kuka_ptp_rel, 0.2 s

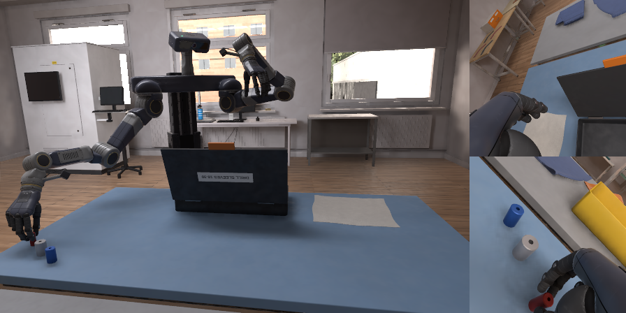R joints 64 55 -25 41 38 -60 -31, 493 -672 37, 0 0 -100, 93 -37 0, 16, tips 15 31 124, 24 63 125, 7 62 125, -10 40 66, -22 39 60. L joints 33 105 -45 95 74 -115 55, 466 134 444, 0 0 -100, -100 0 0, 96, tips 15 12 123, 21 -106 124, 4 -106 125, -13 -107 122, -28 -104 102. Torso joints 579. Base. Camera 1601 -458 470, -89 40 -21, 41 91 -3

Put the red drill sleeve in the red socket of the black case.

R: PTP_REL {A1 -0.02, A2 -0.07, A3 0.04, A4 -0.24, A5 0.06, A6 0.24, A7 -0.20}
R: GRIP(8.4)
R: SET_thumb({thumb_x 0.1, thumb_y 3.3, thumb_z 0.0})
R: SET_index({index_x 0.0, index_y -4.5, index_z 0.1})
R: SET_middle({middle_x 0.0, middle_y -4.5, middle_z 0.1})
